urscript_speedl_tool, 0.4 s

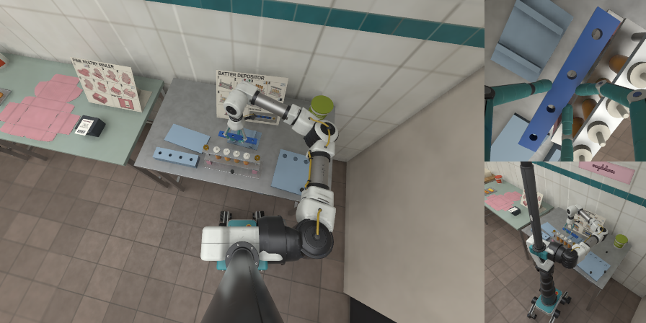R -30 906 486, 0 100 1, -25 1 -97, 31, tips 0 -26 199, 15 12 198, -16 12 198. Base. Head 0 69. Camera 1098, 0 93 36, 100 0 0

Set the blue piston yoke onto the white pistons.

speedl(in_tool([-0.017, 0.196, -0.039, 0.02, 0.00, -0.06]), a=5)
rq_move(232)
set_thumb([0.000, 0.000, 0.000])
set_index([0.000, 0.000, 0.000])
set_middle([0.000, 0.000, 0.000])
set_base([0.000, 0.000, 0.000])
set_head([0.00, 0.00])
